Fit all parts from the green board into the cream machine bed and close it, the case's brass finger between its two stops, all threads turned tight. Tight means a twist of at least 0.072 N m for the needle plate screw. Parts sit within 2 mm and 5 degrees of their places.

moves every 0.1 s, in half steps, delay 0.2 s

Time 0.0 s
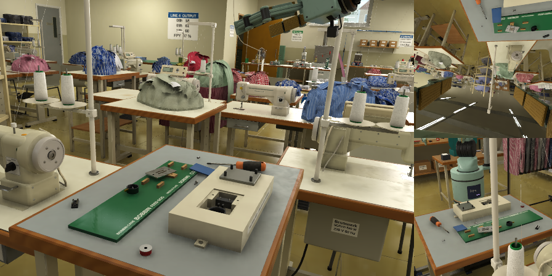C516 R531491490426535557439502420176e627368377

hold
B500505500
B500517500
B500532500
B500544500
B500548499
B500543499
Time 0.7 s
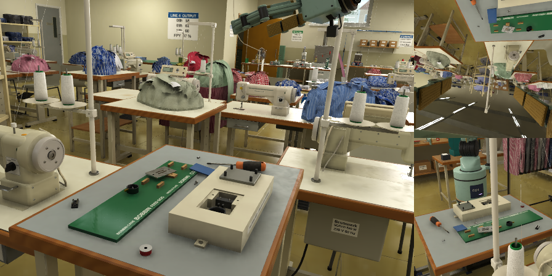C516 R528491482425535557440501420176e625368372

B500531500
B500515500
hold
hold
hold
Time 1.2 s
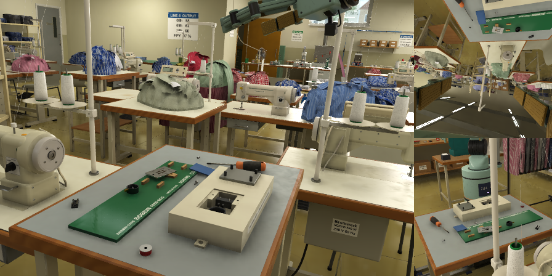C516 R522491466426535558439502421176e618368353

hold
hold
R496506499505494496460
R491514499509486490460
R484526502517474483460
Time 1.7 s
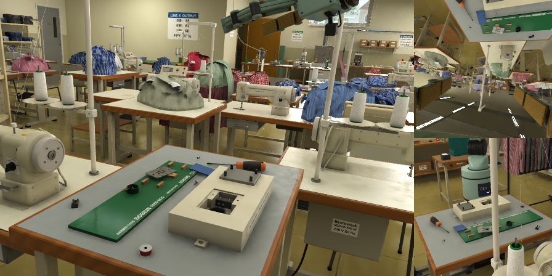C516 R522491467426535557440502420176e618368354

R478536499526462478460
R472546499533452474460
R468552499536446470460
R465554497539444472460
R463554498541442473460
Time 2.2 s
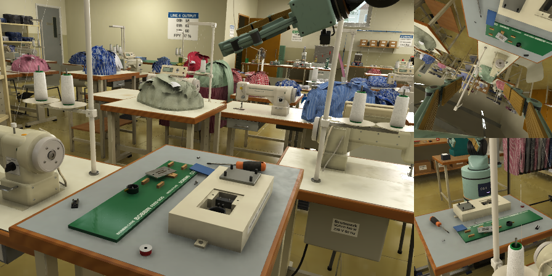C516 R517500466418539541470531410120e614371366

R464554500542442475460
R463554498542442475460
R463554498541442477473
R463552496541442479500
R463552498542440481500
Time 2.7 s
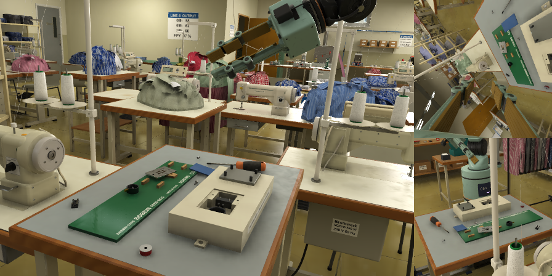C516 R507515466414550513527565429048e607377387

R461552497541440484500
R461554497542442485500
R461552497542440485500
R460550495540440486500
R458552496540440488500
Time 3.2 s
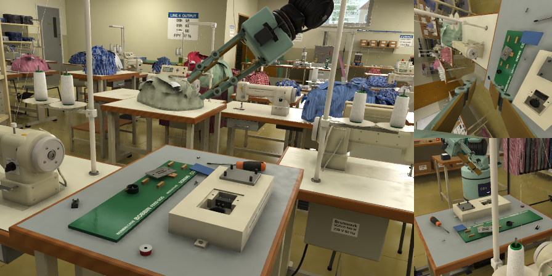C516 R497529465423563489564575485043e596386403

R458554494541438490500
R459552493539438491500
R458552494537438491500
R458552494537438491500
R459552493538436493500
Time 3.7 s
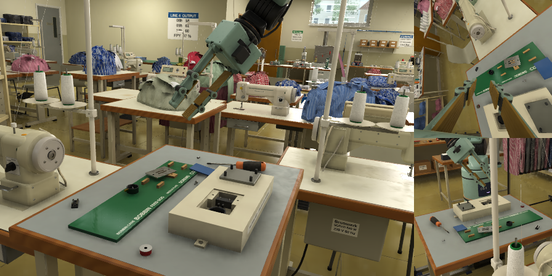C516 R486543464442577474560562550043e581395412

R457554492538436493500
R459554491535436492500
R458554489533436492500
R456556490533434492500
R457556487533434492500
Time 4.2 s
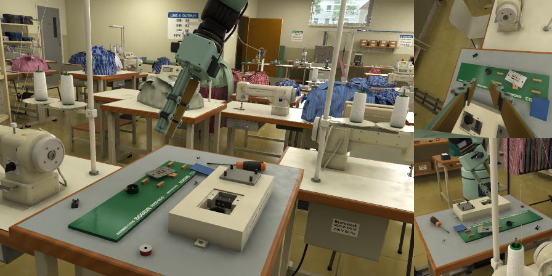C516 R475557462465589472517535592043e563405415

R457556487532432493500
R457556487531432491500
R458558489531434491500
R459558487530434489500
R466556487526440491500
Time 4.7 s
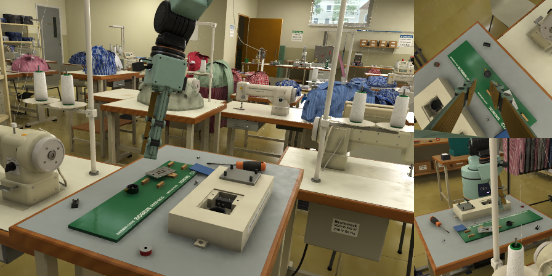C516 R463572459487597482458511590043e544415412

R466552489523448492500
R478542491519460493500
R483534493513472495500
R494522496508486499500
R497514499
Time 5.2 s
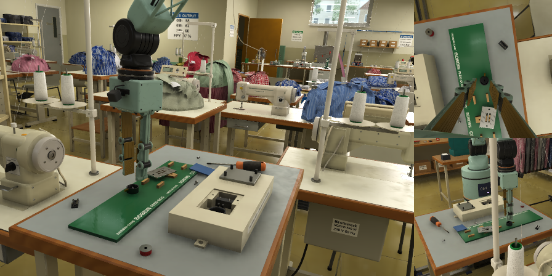C516 R455586456500600498420501560043e529424406

hold
hold
hold
hold
R500506500
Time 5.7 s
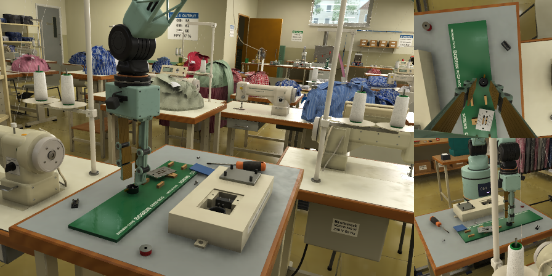C516 R454588456500600500418500557043e527425405

R500510500
R498518501
R498520501
R498520501
R497514499
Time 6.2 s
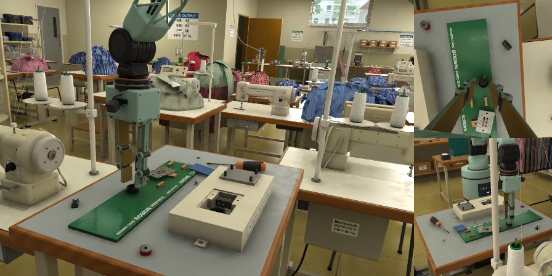C516 R454591456500600500418500557043e526426405

R499508498500500500500
R500506500
hold
hold
hold
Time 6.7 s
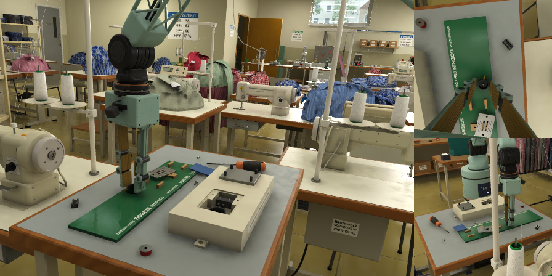C516 R454594456500600500418500557043e524428406

R500500500500500500460
R500500500500500500460
R500500500500500500460
R500500500500500500463
R500500500
hold
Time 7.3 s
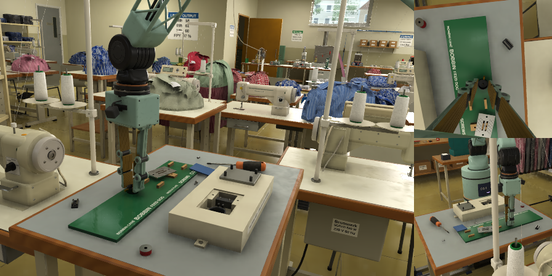C516 R454594456500600500418500557032e524428406

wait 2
R500486500
R502472499500502500500
R512458492500518500500
R524454485500536500500
R539458478499554498500
R548470473497566499500
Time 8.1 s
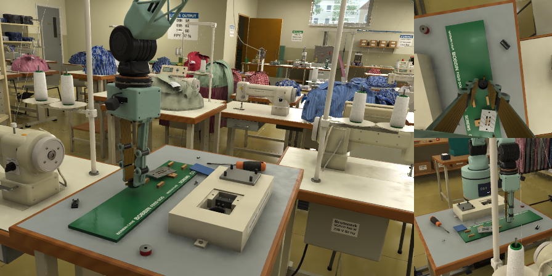C516 R455588455499600500424499565032e527425405

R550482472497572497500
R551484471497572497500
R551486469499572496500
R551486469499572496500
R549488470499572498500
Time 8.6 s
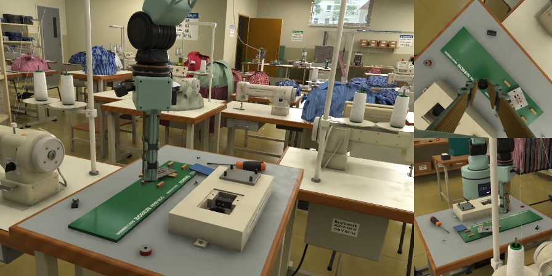C516 R468581448499600500477499597032e536413399

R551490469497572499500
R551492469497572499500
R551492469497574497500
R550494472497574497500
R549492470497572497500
